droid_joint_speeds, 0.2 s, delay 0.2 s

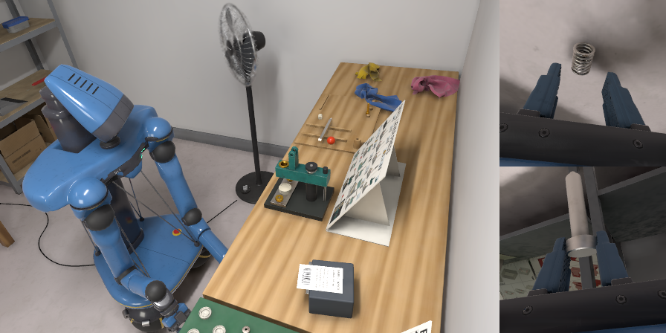R joints 20 -7 131 3 -81 -4, 489 -350 362, 66 -18 -73, 26 97 0, 33. L joints -25 13 62 -14 -67 61, 510 72 66, 23 14 -96, -53 85 0, 50. Torso joints 79. Base. Camera 1099 -886 1717, -37 70 -61, 91 40 -10

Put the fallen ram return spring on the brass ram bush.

[0.00, 0.00, 0.00, 0.00, 0.00, 0.00, 1.00, -0.01, 0.19, -0.57, -0.08, 0.35, 0.21, 0.51, 0.000, 0.000, 0.000, 0.00]
